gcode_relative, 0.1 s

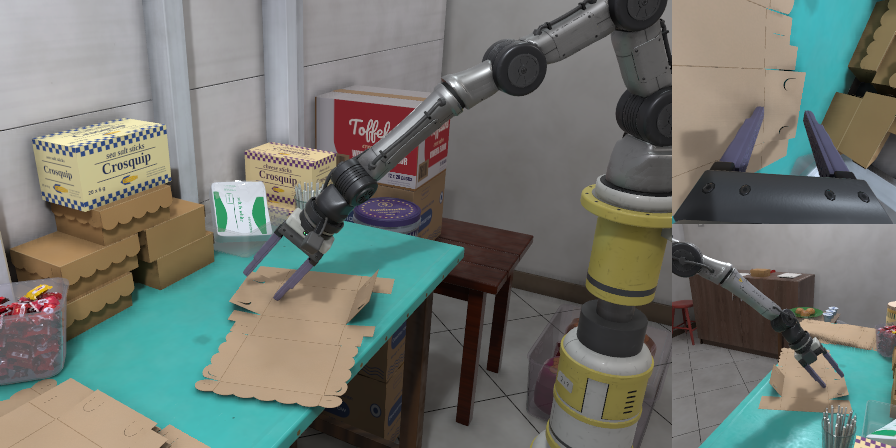R 611 -128 34, 57 -27 -78, 70 -34 63, 55. Camera 732 790 510, -24 -90 -37, -97 25 1

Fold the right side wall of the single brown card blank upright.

G91 G1 X2.1 Y-0.7 Z4.5 A-0.2 B-0.3 C-0.5 S70.0
